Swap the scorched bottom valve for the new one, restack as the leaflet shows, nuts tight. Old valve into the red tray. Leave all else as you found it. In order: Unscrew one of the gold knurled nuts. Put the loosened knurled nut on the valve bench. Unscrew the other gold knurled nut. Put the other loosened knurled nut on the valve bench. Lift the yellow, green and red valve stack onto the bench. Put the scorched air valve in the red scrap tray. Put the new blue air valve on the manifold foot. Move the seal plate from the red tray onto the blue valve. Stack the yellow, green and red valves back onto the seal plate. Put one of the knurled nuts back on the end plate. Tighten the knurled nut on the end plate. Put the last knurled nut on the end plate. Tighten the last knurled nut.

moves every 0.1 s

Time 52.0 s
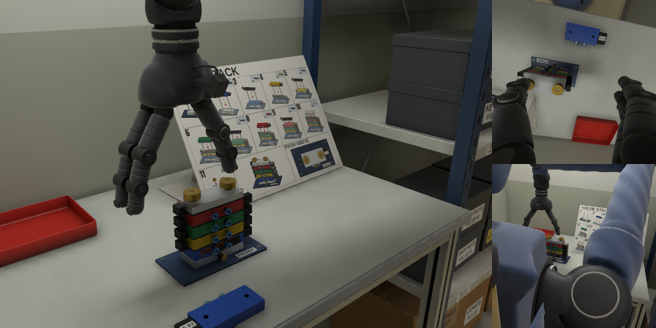C521 R477562402500600500430500429152t500408677i515590678m485590678e574469449

R500499499t500501500i500499500m500499500
R500493499t500509500i500491500m500491500e502493497
R500483498t500512500i500488500m500488500e506479489
R500478498t500511499i500489499m500489499e508474486
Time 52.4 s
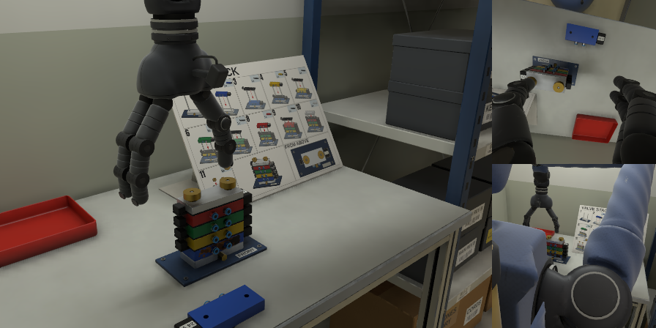C521 R477558402501600500430500429139t500418677i515580679m485580679e575464447

R501480498t500508499i500490499m500490499e507479488
R500488498t500507500i500489500m500489500e504488493
R499494499t500506500i500488500m500488500
R500499499t500506500i500488500m500488500
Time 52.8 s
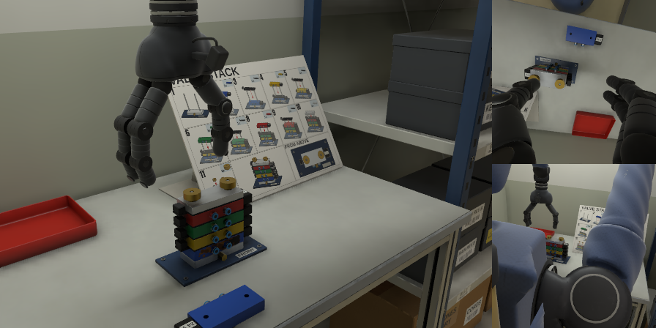C521 R477554402500600500430500429116t500427677i515566678m485566678e578458443

Rt500507500i500488500m500488500
Rt500508500i500488500m500488500
Rt500508500i500488500m500488500
R500498498t500509500i500488500m500488500
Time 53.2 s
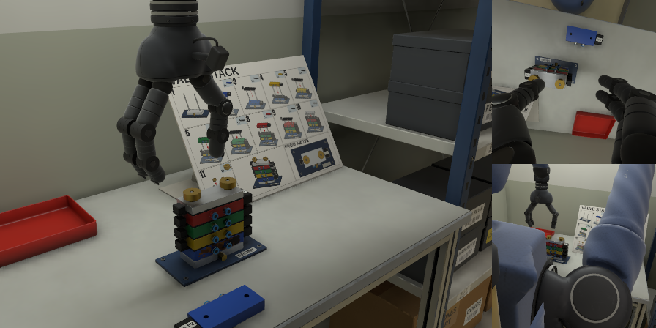C521 R477554402500600500430500429093t500436677i515552678m485552678e578458443

R500498497t500509500i500488500m500488500
R500498497t500510500i500488500m500488500
Rt500510500i500488500m500488500
Rt500510500i500488500m500488500
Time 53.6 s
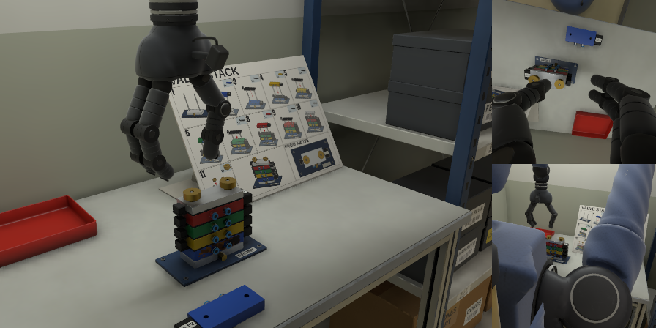C521 R477554401500600500430500429067t500448677i515537678m485537678e578458443

Rt500512500i500488500m500488500
Rt500512500i500495500m500495500
Rt500512500i500495500m500495500
Rt500512500i500498500m500498500 B504505502
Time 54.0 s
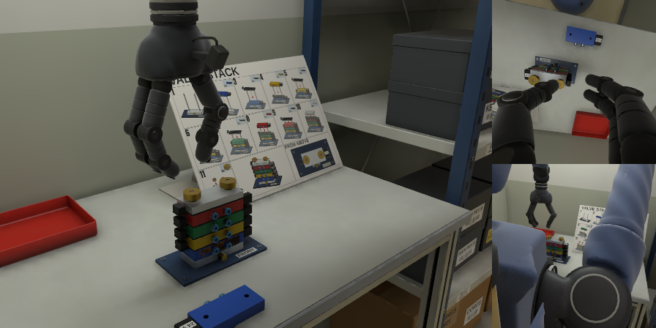C521 R477554401500600500430500429044t500463677i515529678m485529678e578458443

Rt500502499i500497499m500497499 B513516506
Rt500511497i500490498m500490498 B522528510
Rt500505500i500499500m500499500 B529537512
Rt500512497i500494498m500494498 B532540514
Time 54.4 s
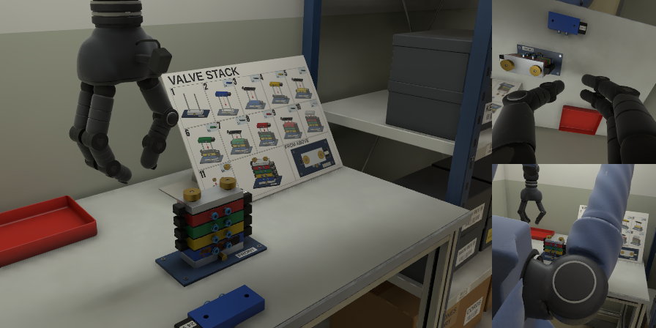C521 R457554395501600500432500427029t500472676i515523677m485523677e559458440

Rt500500501i500505501m500505501 B530538513
Rt500498501 B523530511
B514519507
hold
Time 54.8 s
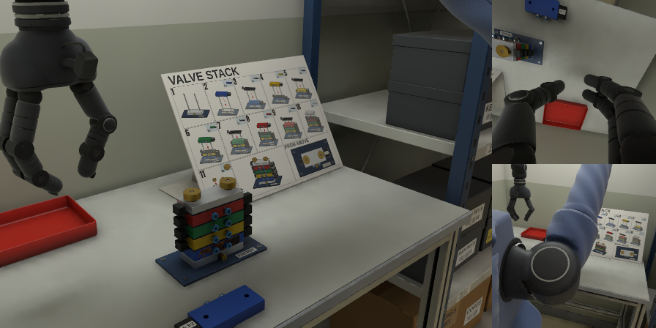C521 R441554389501600500434501425033t500472676i515527678m485527678e541457437

hold
hold
hold
hold
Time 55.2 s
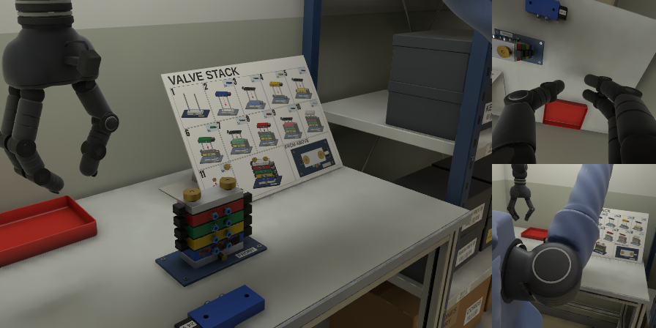C521 R442554389500600500434500425034t500471676i515527678m485527678e540458436

hold
hold
hold
hold
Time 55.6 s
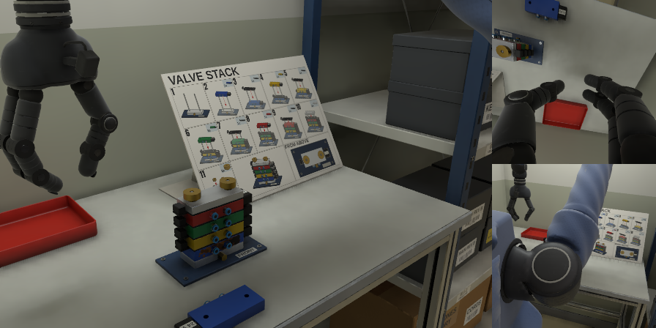C521 R442554389500600500434500425034t500471676i515527678m485527678e539458436

hold
R509495505500504500500e511493501
R520490512500511500500e526481501
R531484519500523501500e542469499
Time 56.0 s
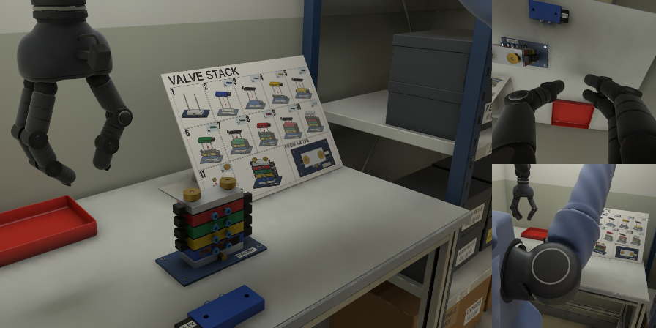C521 R447551393500600500426500433034t500471676i515527678m485527678e545453436

R539482524500535500500e551461494
R542481526500541500500e554465494
R542480527500542500500e553476499
R542481528500543500500e549491510
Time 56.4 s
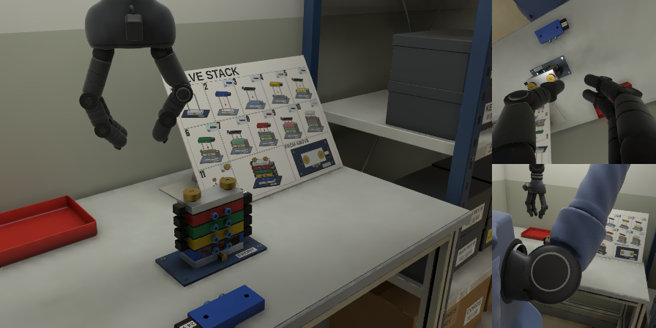C521 R465544405500600500401500487034t500471676i515527678m485527678e568439434

R543481528500544500500e546501517
R543481528500544499500e544505518
R542480527500543499500e544503514
R539482524500538499500e543494502
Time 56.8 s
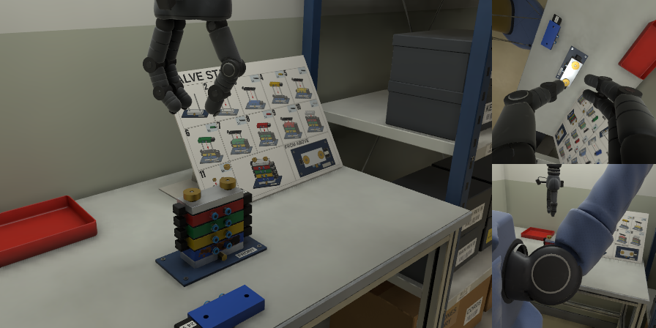C521 R484536417499600500413499549034t500471676i515527678m485527678e589440441

R535483522500532499500e540492497
R526487515500520499500e528497499
R516492510501509499500
R506496504501503499500
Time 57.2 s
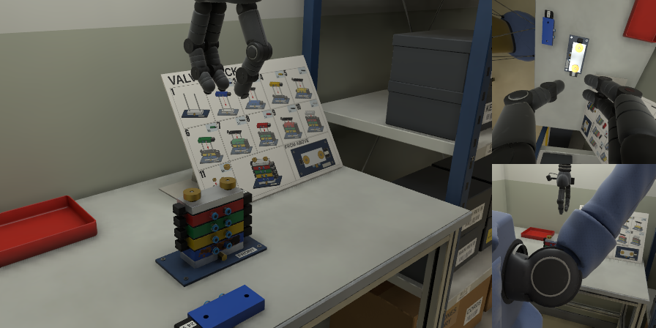C521 R494532424499600500428500570034t500471676i515527678m485527678e603438441

R501498500
hold
hold
R501500498
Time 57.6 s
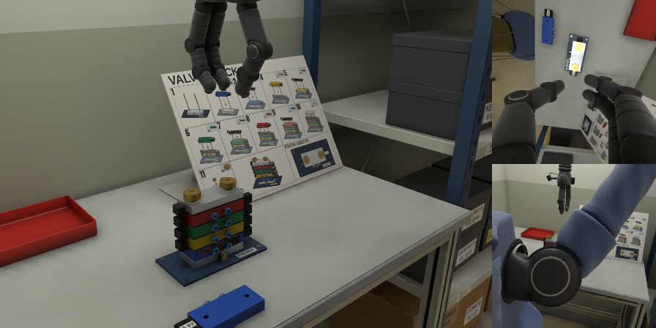C521 R494532424500600500428500570034t500471676i515527678m485527678e603437440

R501506498e500509502
R500514499e500518502
R500522499e500524502
R500526499e500526504
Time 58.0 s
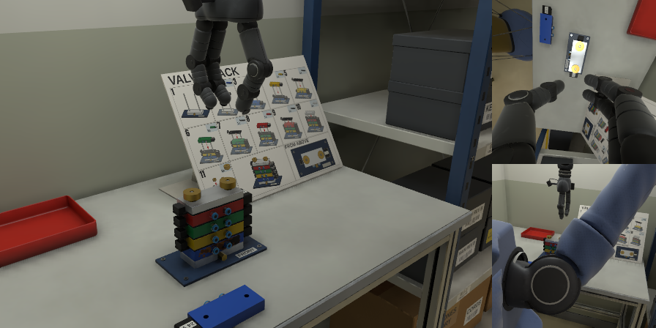C521 R494540424500600500428500570034t500471676i515527678m485527678e603443441

R500524498e500525504
R500520498e500523502
R500519498e500523502
R500519498e500523502
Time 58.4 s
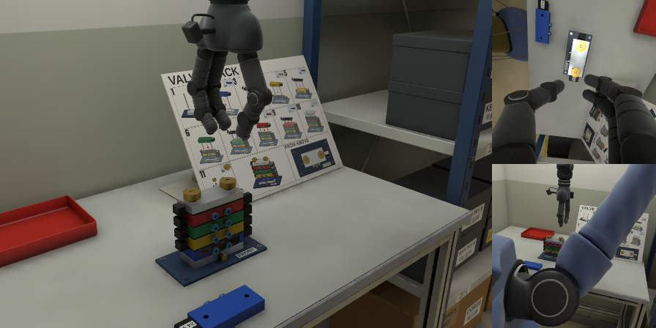C521 R494549424500600500428500570034t500471676i515527678m485527678e603453441

R500519499e500523502
R500518499e501522501
R500514498e501520499
R500507498e501512499
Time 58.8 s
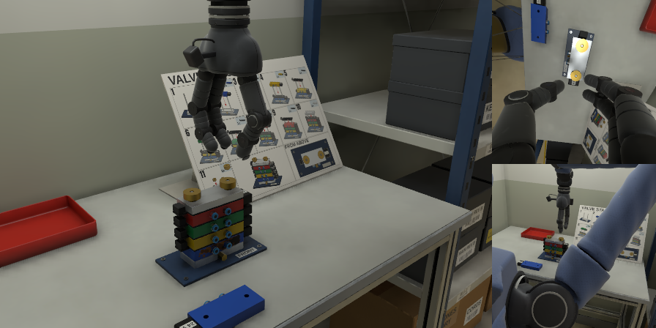C521 R494557424500600500428500570034t500471676i515527678m485527678e603462441

hold
hold
hold
hold
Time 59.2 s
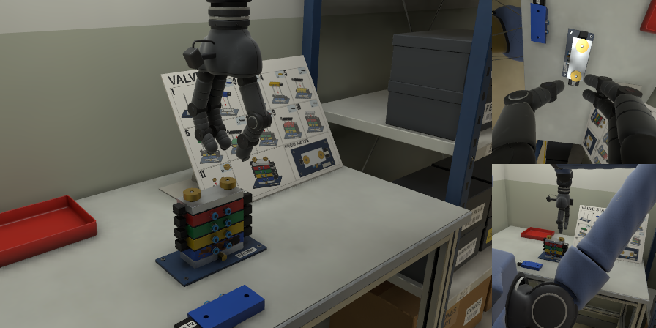C521 R494557424500600500428500570034t500471676i515527678m485527678e603462441

R499510499t500501500i500499500m500499500
R498522499t500504499i500497499m500497499
R498528499t500501500i500499500m500499500
R499526499t500506498i500495499m500495499e496513511
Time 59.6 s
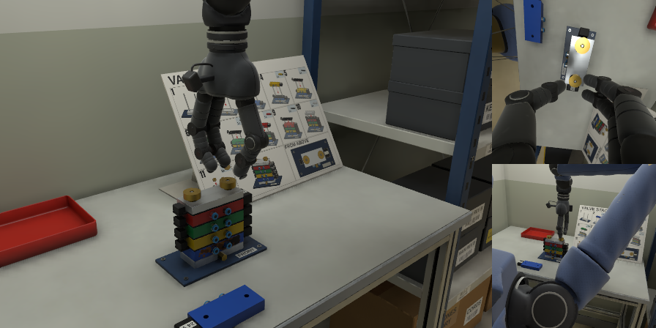C521 R493566424500600500428500570030t500474676i515526677m485526677e601466444

R500519498t500499501i500500501m500500501e498509508
R500512498e499508507
R500505498e500505505
Ri500501500m500501500
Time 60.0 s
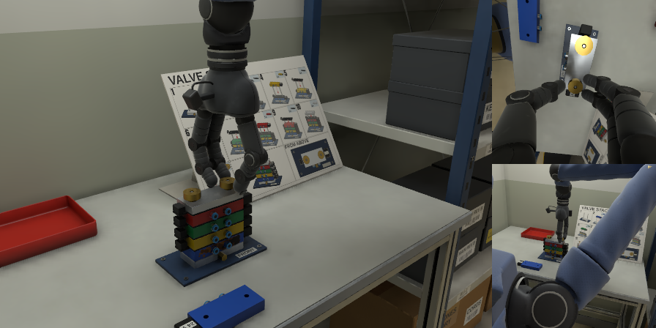C521 R493571424500600500428500570030t500473677i515525678m485525678e600468446

R500499499
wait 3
Rt500505500i500495500m500495500
hold
Rt500506500i500495500m500495500
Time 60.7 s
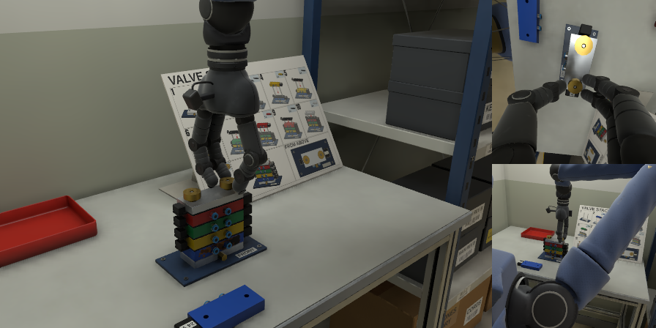C521 R493571424500600500428500570024t500476677i515523678m485523678e600468446

R500499499500499500500t500505500i500495500m500495500
R500499499500498500500t500501500i500495500m500495500
R500499499500496500500i500499500m500495500
R500499499500488500500t500508497i500495498m500496498
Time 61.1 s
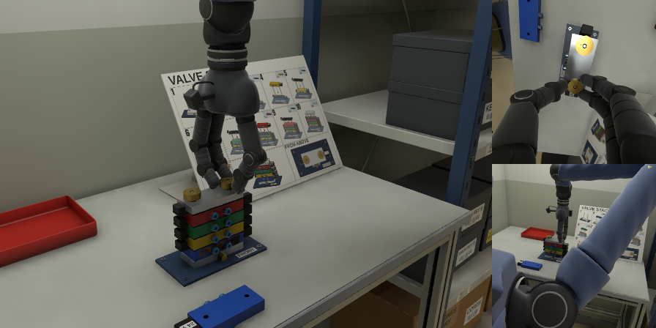C521 R493571424500600500426500567019t500477677i515520679m485519679e600468446

R501499499500478500500t500521491i500486494m500487494
R501499499500466500500t500532484i500477490m500479490e502496496
R500498500501456500500t500534482i500476489m500476489
R500498500501450500500e502493493
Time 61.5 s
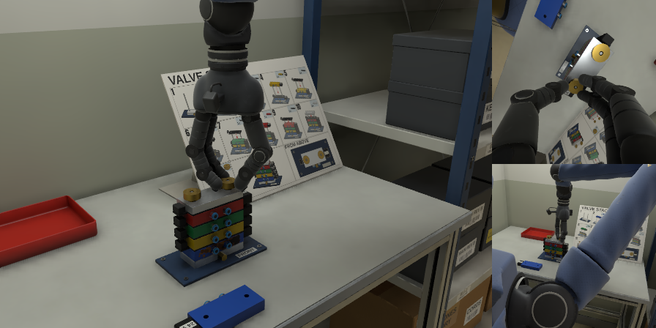C521 R493571424500600499404501527015t500480677i515517677m485517677e600467445

R499498501501449500500i500477490
R499498501501450501500e503493493
R499498500500450501500
R499497500500450501500e502493493
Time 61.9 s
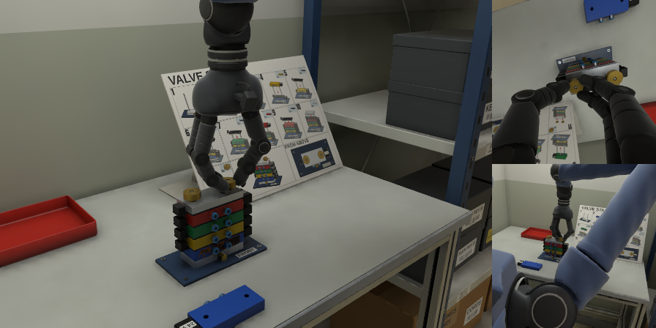C521 R493571425500600500411500454013t500482676i515517677m485516677e601464442

R499497500501451500500
R499497500501451500500e501491492
R499498500501450500500
R499498499501450501500e501492491
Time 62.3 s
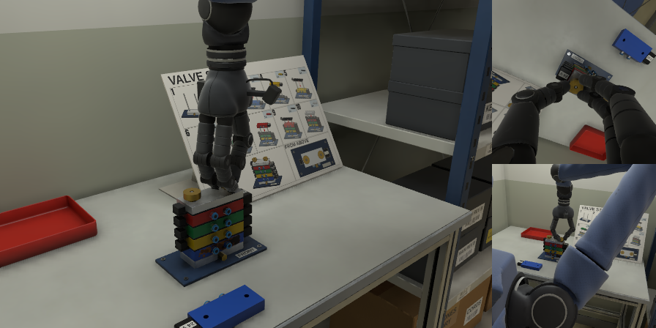C521 R493571425500600500465500406012t500482676i515517677m485516677e601460438

R499497499500451500500
R499498499500451500500e499491490
R499498499501451500500
R499498498501450501500e500491489
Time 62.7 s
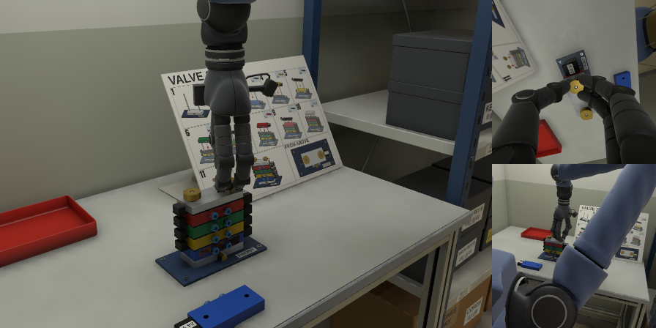C521 R492571425501600500537499407012t500482676i515517677m485517677e600456433

R499498498501450501500
R499497498501450500500
R499497498501451500500e499491489
R500498498500451500500
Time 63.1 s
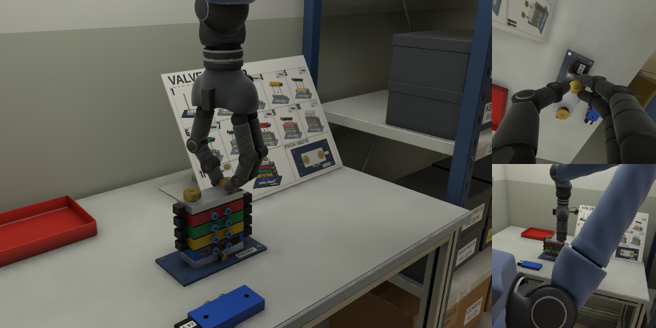C521 R492571425501600500590499456012t500482676i515517677m485517677e600452428

R500497498500450501500e501491488
R500497498500450501500
R500498498501450501500e500491487
R500498498501451501500
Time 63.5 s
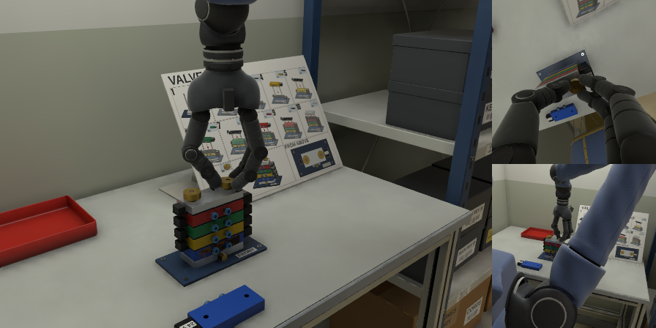C521 R492571424501600500596500528012t500482676i515517677m485517677e600448423

R501497499500451501500e500491487
R501497499500450500500
R501498499501451500500
R501498499500452501500
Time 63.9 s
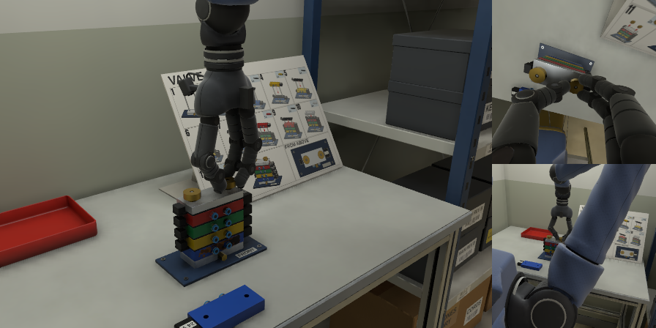C521 R492571423501600500552499585012t500482676i515517677m485517677e599443416

R501497499500453501500
R501497500500453500500e501498495
R501498500500454500500e501501501
R500498500500460500500e503507511
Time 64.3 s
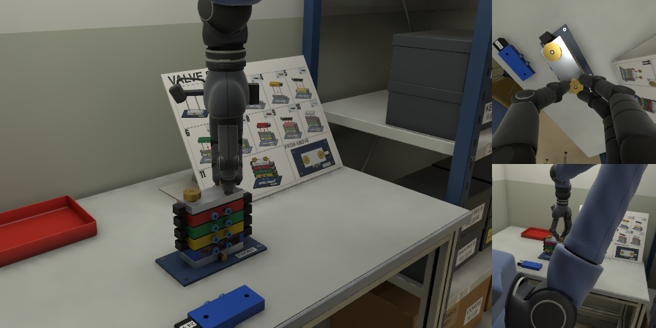C521 R493571423500600500485500599013t500482676i515517677m485516677e600442414

R500498500500467500500e503512520
R500498500500480500500e503511517
R499498500500493500500
hold
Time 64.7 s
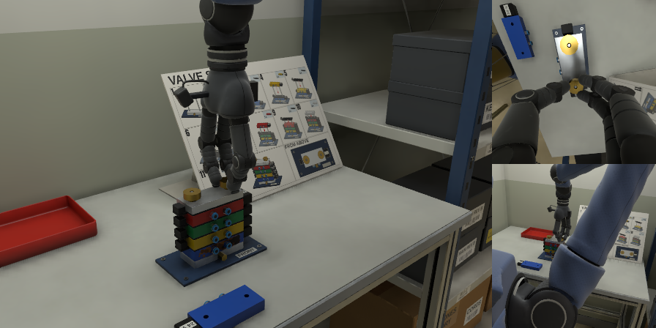C521 R493571424500600500455500589012t500482676i515517677m485516677e601445419

hold
Rt500519491i500485494m500485494e500504508
R499498499500501500500t500503499i500497499m500497499e501507512
R499497499500504500500t500499500i500501500m500501500e501509513
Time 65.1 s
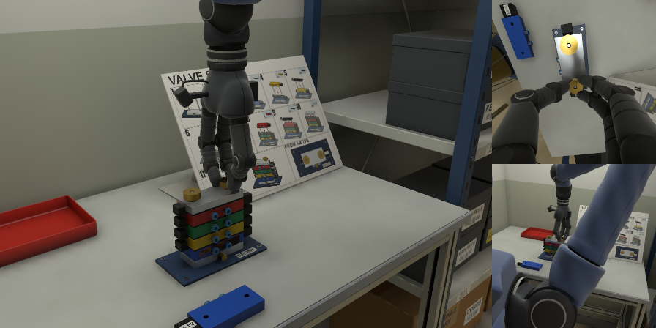C521 R493571424500600500455500589014t500480676i515517677m485516677e601447421

R499496498500508500500t500498500i500503500m500503500e501511516
R499496498500518500500t500498499i500504500m500504500e501521529
R499497498500529500500t500497499i500505500m500505500e500530539
R499498499500538500500t500496500i500505500m500505500
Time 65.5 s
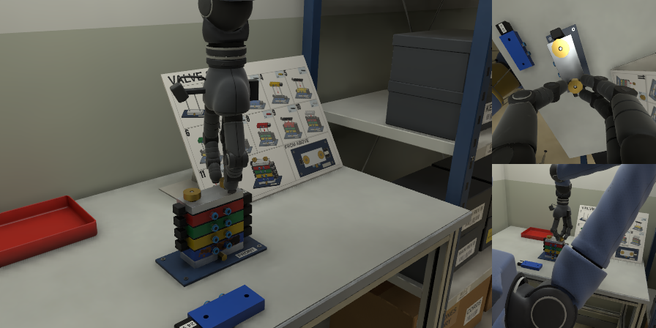C521 R492570424500600500479500598022t500477676i515521677m485521677e602455432

R499498499500544500500
R499498497500548499500i500502501
R499499498500548499500
R499500500500548500500e498510511
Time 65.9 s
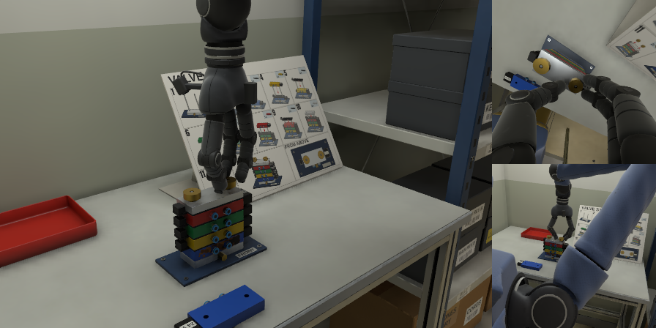C521 R492570424500600500546500589028t500474676i515525678m485525678e600460438

R499499500500548500500
R500499499500548500500
R500499499500548500500e498509509
R500499499500546500500
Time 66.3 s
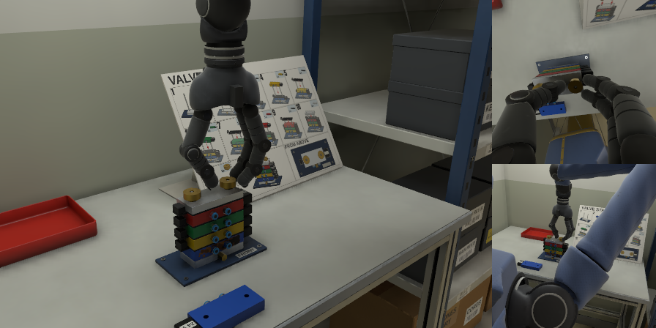C521 R492570424500600500593500537029t500474676i515525678m485525678e600464442

R500498499500545500500e499507507
R500499500500545500500e500502502
R500499500500546500500
R500498500500547500500e499506505
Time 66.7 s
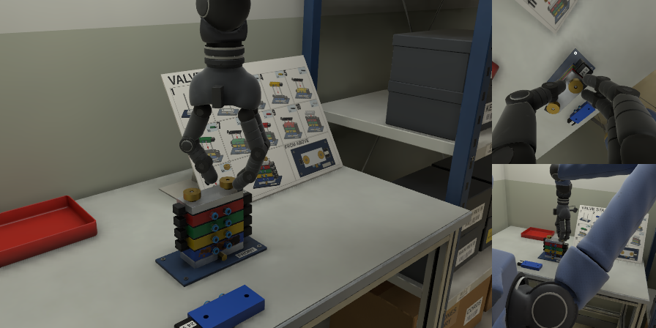C521 R492570424500600500595500470029t500474676i515525678m485525678e600465443

R500499500500547500500
R501499499500548500500e499508507
R501499499500548500500
R501498499500548500500e499508508
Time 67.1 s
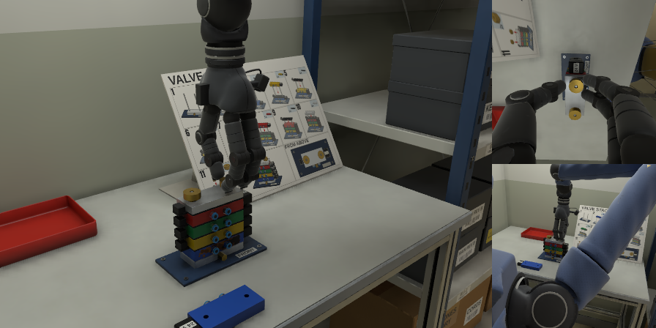C521 R492570425500600500552500415029t500474676i515525678m485525678e600468446

R501498499500548500500
R501499499500548500500e499508507
R502500499499548500500
R502498498499547500500e500508506
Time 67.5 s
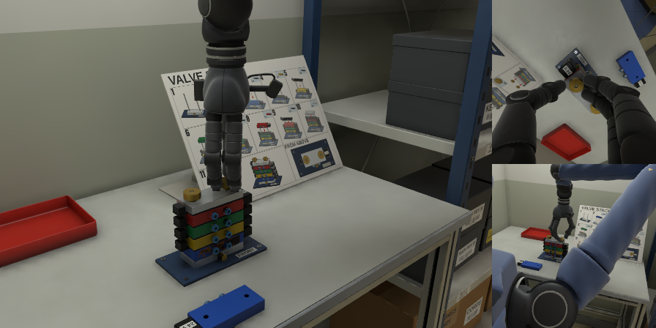C521 R492570425500600500483500401029t500474676i515525678m485525678e600471449

R501498498500547500500
R501498497500548499500e498507506
R501500498500547500500
R500499498500545500500e502496497
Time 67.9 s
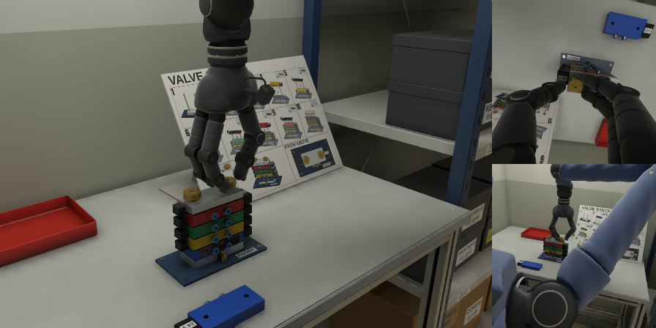C521 R493570425500600500424500436029t500474676i515525678m485525678e599474451

R501499498500545500500e503491493
R501497496500546500500
R501499497500543500500e501503503
R500502499500532500500e502496496
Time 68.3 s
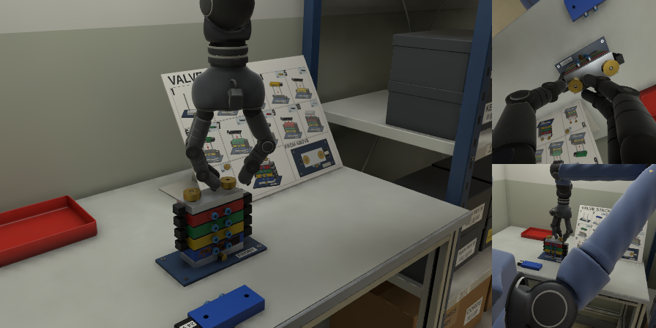C521 R493570424500600500400500496029t500474676i515525678m485525678e599472449

R500502498500520500500e503492493
R500499498500509500500
hold
hold
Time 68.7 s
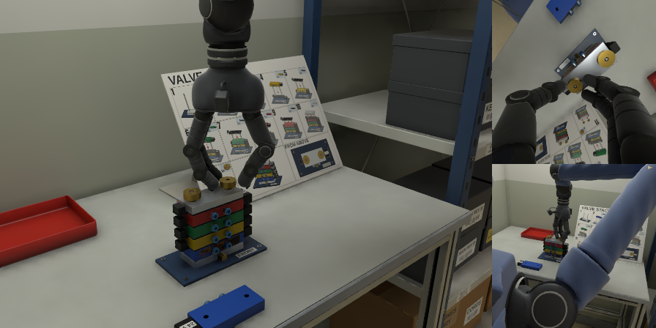C521 R493571424500600500401500515029t500474676i515525678m485525678e600469447

hold
R500499498
hold
R499499498
hold
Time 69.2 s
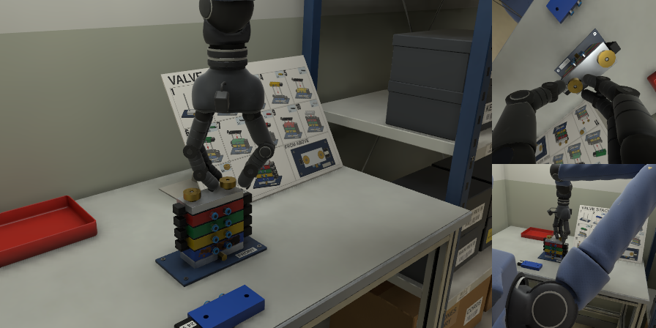C521 R493571424500600500401500515029t500474676i515525678m485525678e600469447

R500499498
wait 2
Rt500504501i500494500m500496501
R501499498
Rt500504500i500494499m500495500
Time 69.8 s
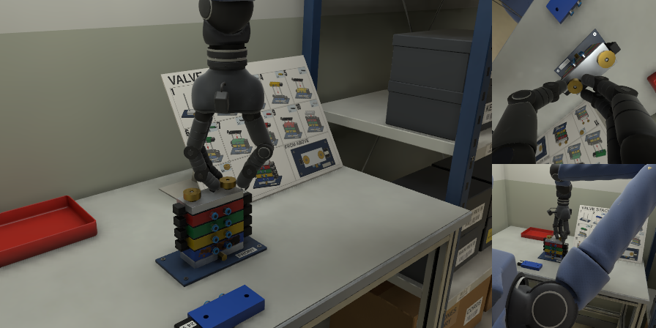C521 R493571424500600500401500515023t500477677i515521678m485523678e600469447

R500499498500499500500t500506500i500494500m500494500
R500499499500498500500t500506500i500494500m500494500
R500498499500496500500t500501500i500499500m500499500
R500499499500488500500t500507496i500495497m500495497
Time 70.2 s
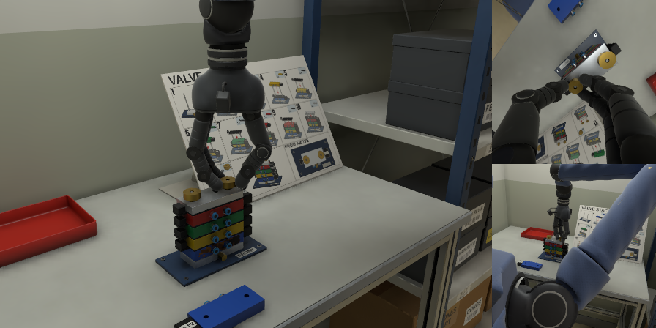C521 R493571424500600500401500511017t500479678i515518679m485519679e600469447

R500499499500478500500t500513494i500490495m500490495e502498498
R500499499500466500500t500518492i500487494m500487494
R500498499501457500500m500488496e502494495
R500497500501453500500
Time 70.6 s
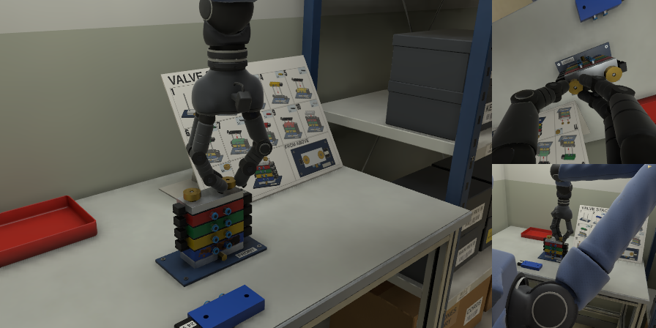C521 R493571424500600500406500465014t500481676i515517677m485518677e600467445

R499497500500452500500e502493494
R499498500500452500500i500487496
R499498499501451500500e501493493
R498498499501452500500e501492492
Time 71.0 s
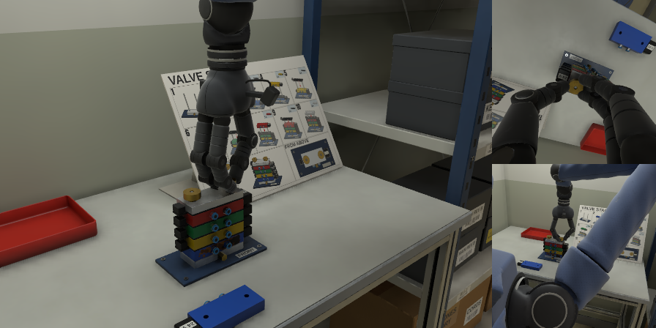C521 R493571425500600500452500412014t500481676i515517678m485518678e600464442

R498498499500452500500
R498498499500452500500e501493494
R498498498500452500500
R499498498501452500500e501492492
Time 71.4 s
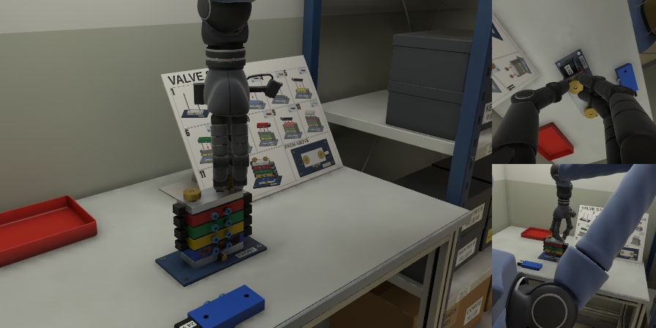C521 R492571425501600500522499402014t500481676i515517678m485518678e600461439

R498498498501451501500
R499498498500450501500e501492491
R499498498500450500500
R499498497501450500500
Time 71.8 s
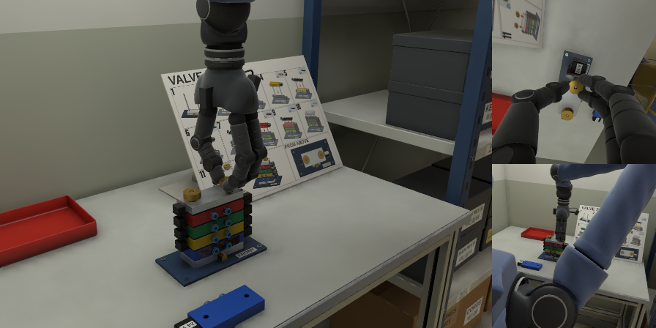C521 R492571425501600499582499443014t500481676i515517678m485518678e600457434

R499498497501450501500e501492490
R499498497500450501500
R500498497500450500500e501492489
R500498497500450500500
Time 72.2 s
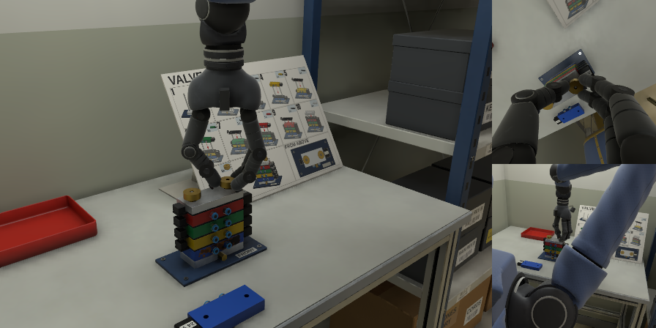C521 R492571424501600500599500513014t500481676i515517678m485518678e600453429

R500498497500449500500e501491489
R501498497500449501500
R501498497500450501500e502492489
R501498498500450500500
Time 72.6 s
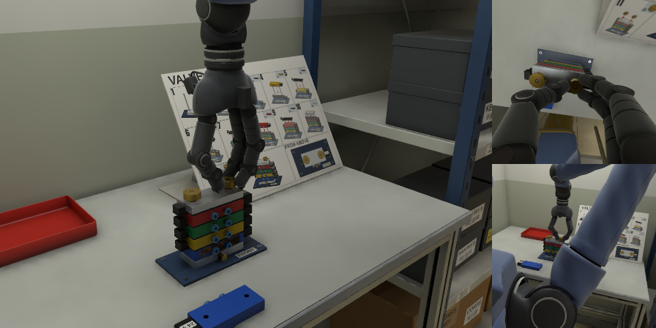C521 R492571424500600500563500577014t500481676i515517678m485518678e600449424

R501498498500449500500
R501498498500450501500e501492488
R501498498500450501500
R501498498500455500500e501497496
